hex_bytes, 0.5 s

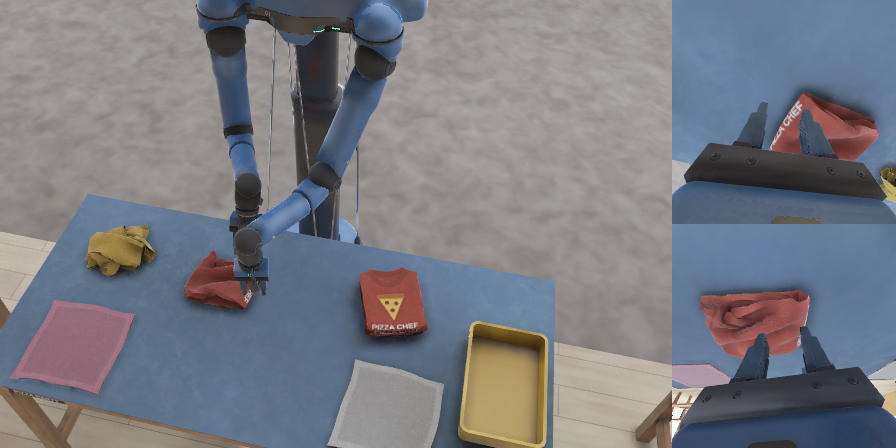R -254 1588 1220, -8 93 -36, 99 4 -12, 45. L -217 1595 1082, 0 100 0, -100 0 -1, 45. Base. Camera 1691, 1 77 64, 100 -1 0

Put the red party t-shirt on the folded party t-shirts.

85E91F9298017F79618577939EF9398167EBABF856800800800
